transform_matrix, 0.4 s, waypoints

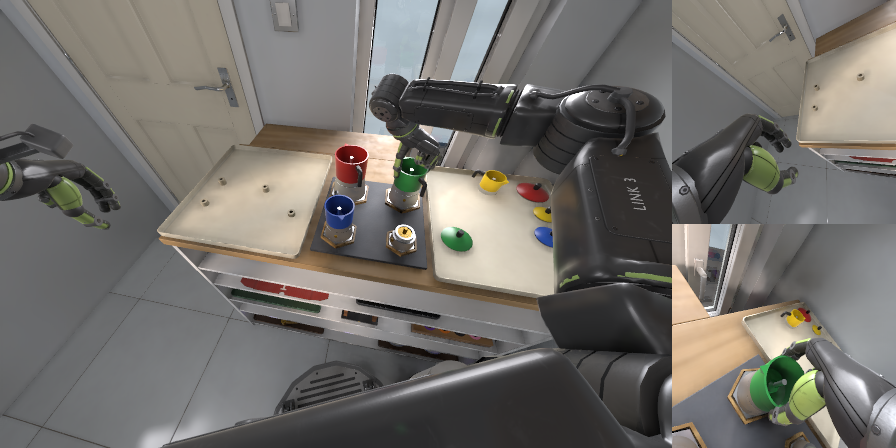R 547 -318 126, 0 -1 -100, 3 -100 1, 71, tips 7 3 124, 26 89 126, 9 91 125, -10 42 56, -22 41 51. L 446 335 204, 1 -1 -100, -99 -17 -1, 31, tips 16 -24 124, 23 -69 125, 6 -70 125, -10 -40 66, -21 -39 59. Base. Camera 99 -15 502, 62 -13 -77, -20 -98 0
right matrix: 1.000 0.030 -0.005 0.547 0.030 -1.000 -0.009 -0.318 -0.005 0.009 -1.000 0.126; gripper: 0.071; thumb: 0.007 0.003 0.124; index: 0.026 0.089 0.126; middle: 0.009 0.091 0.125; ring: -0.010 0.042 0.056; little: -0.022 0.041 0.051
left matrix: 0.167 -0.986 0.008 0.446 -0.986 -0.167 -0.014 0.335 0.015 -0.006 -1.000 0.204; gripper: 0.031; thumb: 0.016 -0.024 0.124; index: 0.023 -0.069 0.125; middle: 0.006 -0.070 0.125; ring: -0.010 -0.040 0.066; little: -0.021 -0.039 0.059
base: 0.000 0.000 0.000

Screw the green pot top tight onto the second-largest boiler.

right matrix: 1.000 0.004 -0.012 0.546 0.004 -1.000 -0.003 -0.318 -0.012 0.003 -1.000 0.124; gripper: 0.068; thumb: 0.007 0.002 0.124; index: 0.027 0.090 0.127; middle: 0.009 0.092 0.126; ring: -0.011 0.042 0.056
left matrix: 0.167 -0.986 0.008 0.446 -0.986 -0.167 -0.013 0.334 0.014 -0.006 -1.000 0.204; thumb: 0.015 -0.024 0.124; ring: -0.010 -0.040 0.065
